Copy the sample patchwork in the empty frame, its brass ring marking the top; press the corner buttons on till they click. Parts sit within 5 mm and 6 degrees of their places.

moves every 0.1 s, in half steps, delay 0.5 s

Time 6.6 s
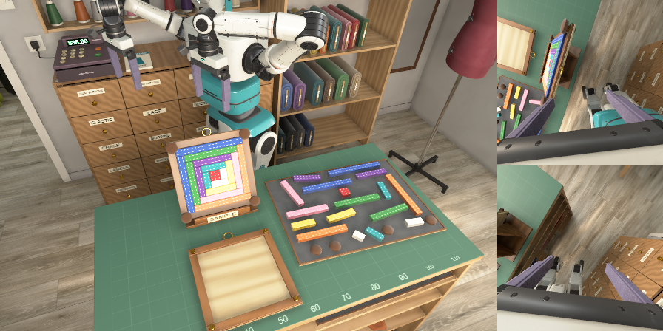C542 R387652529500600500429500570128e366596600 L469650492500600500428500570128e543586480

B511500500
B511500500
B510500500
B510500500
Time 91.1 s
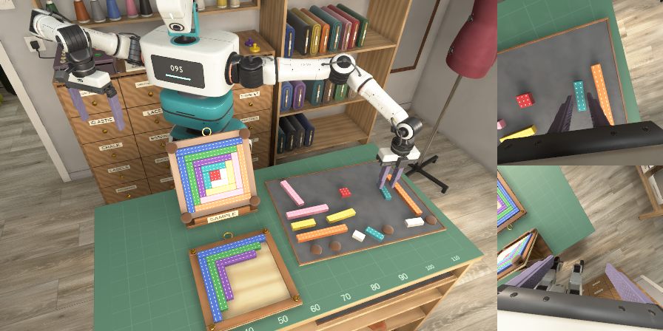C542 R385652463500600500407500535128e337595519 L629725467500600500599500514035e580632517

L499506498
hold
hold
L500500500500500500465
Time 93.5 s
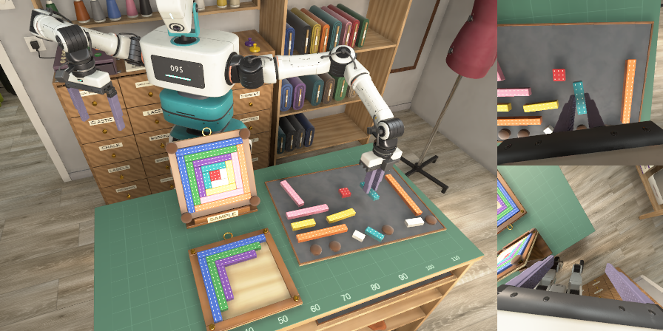C542 R385652463500600500407500536128e337595519 L606718453501600500591499542023e579626520

L408500444499466503500
L409502446500466500500
L409500446500464500500
L409500446500464500500
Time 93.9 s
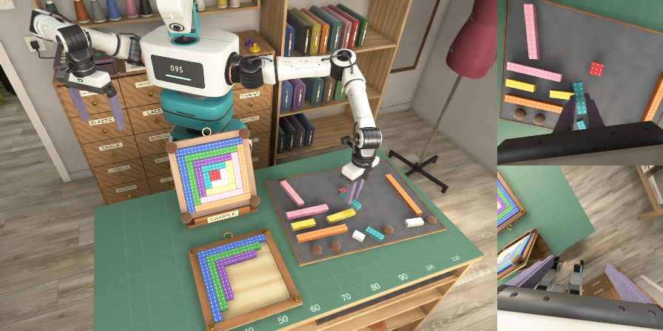C542 R385652463500600500407500535128e337595519 L589717443501600499579500561023e579626514

L411500445498466501500
L411500445498466501500
L409500446500466500500
L409500446500466500500
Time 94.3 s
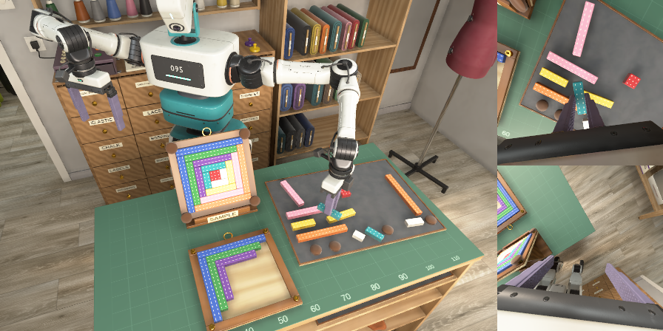C542 R385652463500600500407500535128e337595519 L566718429500600500559500581023e578629503

L409500446498466501500
L409500446498466501500e452520428
L409500446500466500500e445516428
L410498443499466498500e437520430
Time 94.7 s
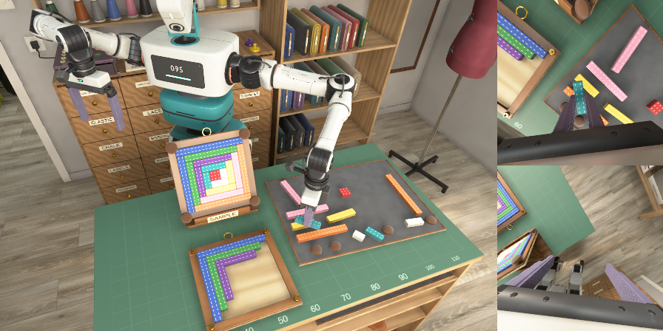C542 R385652463500600500407500535128e337595519 L546718417500600500535500594023e574636489

L412500447500466500500
L410502448498466501500
L412502447497466499500
L419508452498470501500
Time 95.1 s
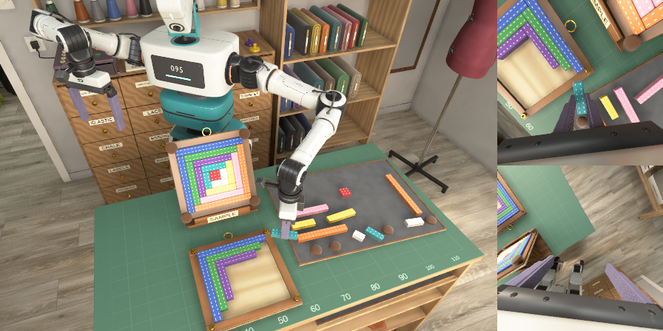C542 R385652463500600500407500536128e337596519 L526718405500600500510500599023e564642473

L433514460498476501500
L456520472498484501500
L475522484498492501500
L492514493
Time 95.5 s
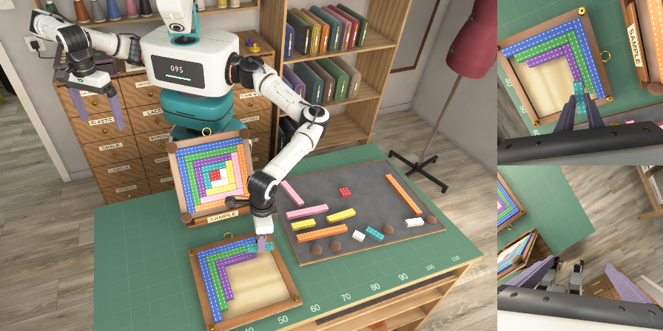C542 R386652463500600500407500535128e337596519 L507718394500600500484500599023e550646458

L499504498
hold
hold
L500508500502498499500
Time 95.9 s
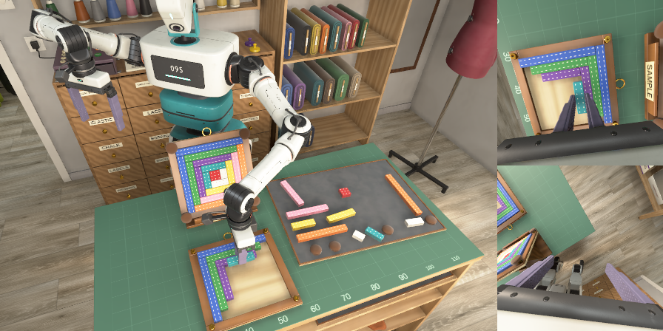C542 R385652463500600500407500535128e337596519 L494721386500600500468500595023e535649449

L500516500
L500522500501498497500
L500522500
L496518500
L494512501
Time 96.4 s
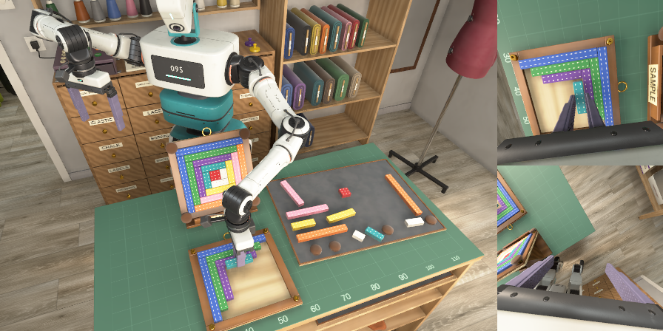C542 R385652463500600500407500535128e337596519 L493722385500600499468500595023e534649449

L495506503
L495502503501500502510
L497500502501500502509
hold
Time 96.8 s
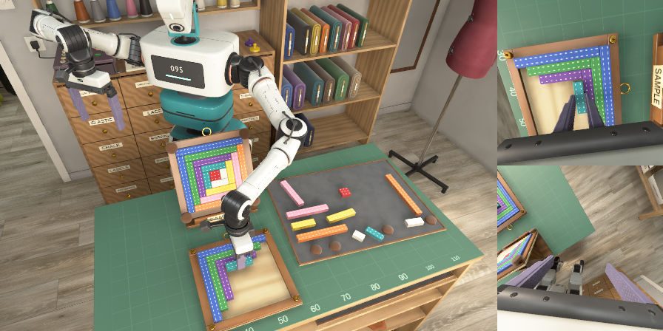C542 R385652463500600500407500535128e337596519 L493726385501600500466500594023e532651449

hold
hold
hold
hold
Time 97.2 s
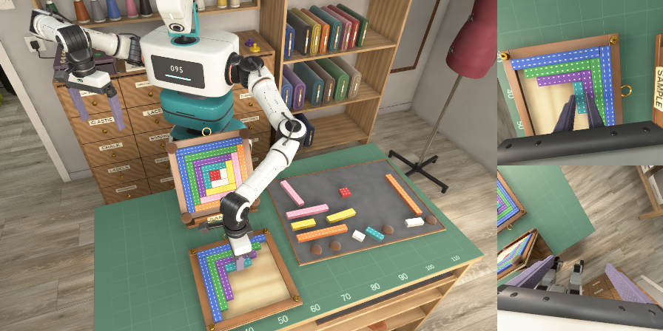C542 R385652463500600500407500535128e337596519 L492728386501600500466500594023e532652449

hold
L504482500500500500503
L513462502498502501500
L535452510498510501500
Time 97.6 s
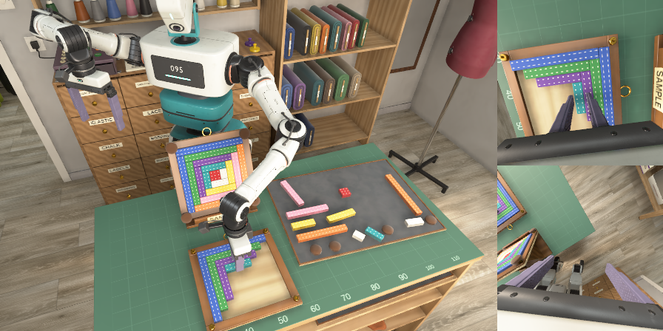C542 R385652463500600500407500536128e337596520 L492728386500600500467500594032e532652449

L561454518500518500500
L582464522500522500500
L593474525500524500500
L598486527502526499500
L598494527502526499500
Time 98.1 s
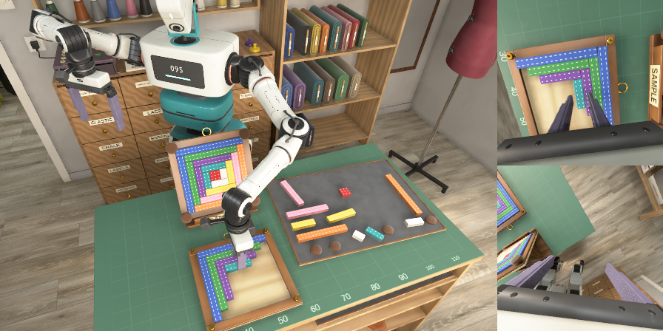C542 R385652463500600500407500535128e337596519 L494723386500600500468500595035e534650449

L598500527502526499500
L598500527500526500500
L598500527500526500500
L598500527500526500500
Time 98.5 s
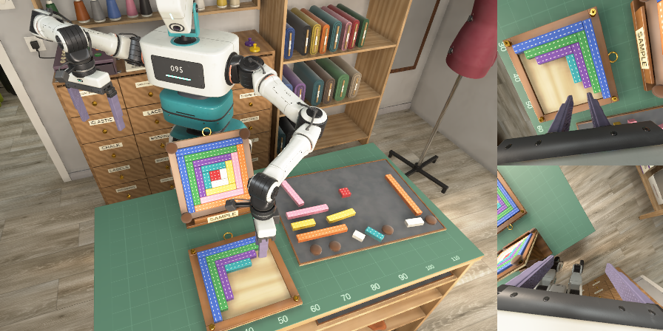C542 R385652463500600500407500535128e337596519 L510716391500600499482501598035e547646456

L598500527500526500500
L600500526502526499500
L598500527502526499500
L598500527500526500500
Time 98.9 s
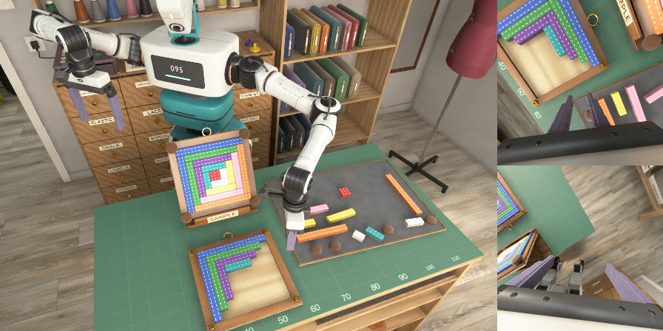C542 R385652463500600500407500535128e337596519 L534715397500600499505501600035e559643467

L598500527500526500500
L598500527500526500500
L598500527500526500500
L598502527499526498500
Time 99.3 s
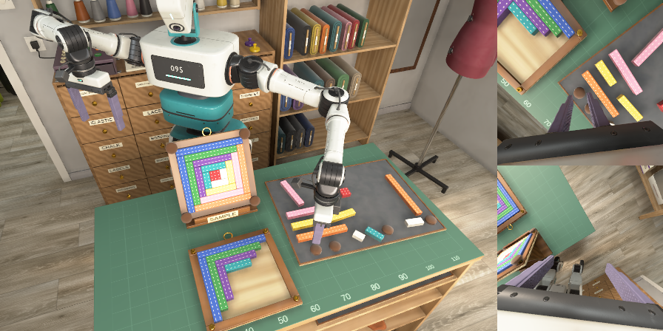C542 R385652463500600500407500535128e337596519 L556715403500600500525500597035e567641476

L598508527499526498500
L596516526502526499500
L582526522502524499500
L565536516499518498500
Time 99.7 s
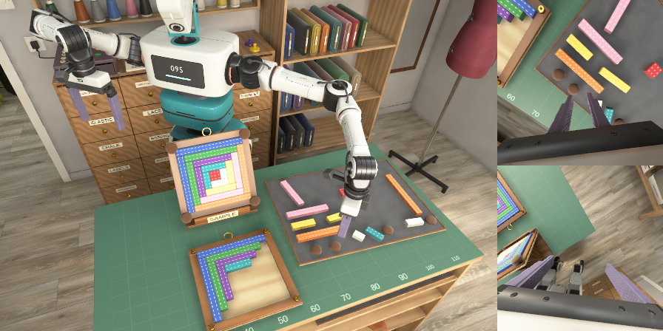C542 R385652463500600500407500535128e337596520 L575715409500600500541500591035e571638483

L540536509499510498500
L518530503499506498500
L507516500
hold
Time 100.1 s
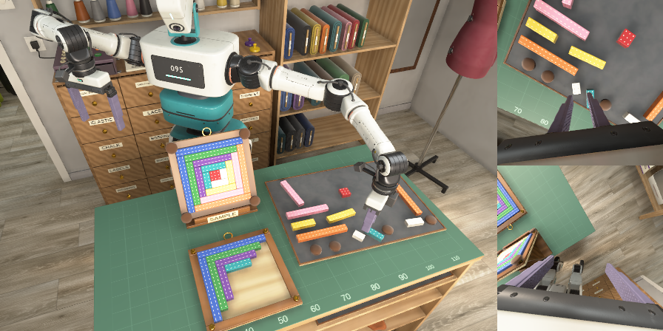C542 R385652463500600500407500535128e337596520 L597717414499600500558500581035e572638484

L500500500
hold
L500502500
L499514498
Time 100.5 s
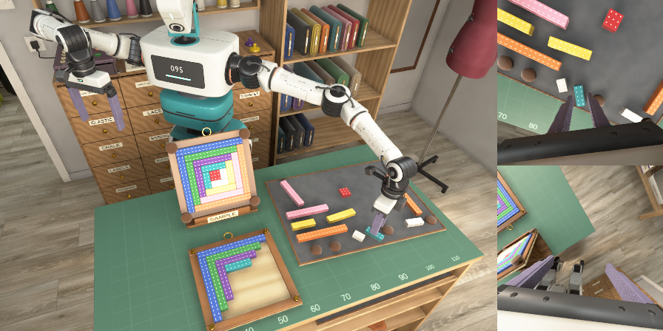C542 R385652463500600500407500535128e337596520 L606724417500600500566501575035e570641481

L497524495502498499500
L498524497
L499516498
L502506499
hold
